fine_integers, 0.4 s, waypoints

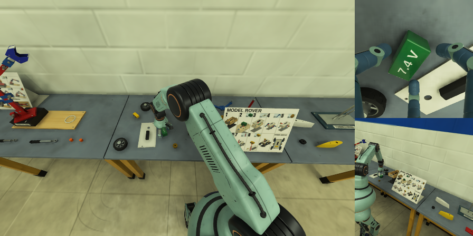R 518 279 36, 0 0 -100, -31 95 0, 69, tips 0 -43 147, 37 21 147, -36 21 147. Base. Camera 44 204 767, 62 -4 -78, -7 -100 0
51754,27867,3596,4950,-31010,-27,6885,0,-4276,14677,3651,2123,14683,-3648,2136,14685,0,0,0

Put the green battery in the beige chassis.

51781,27882,2901,5004,-31066,82,6692,0,-3977,14674,3415,1983,14686,-3411,1996,14687,0,1,0
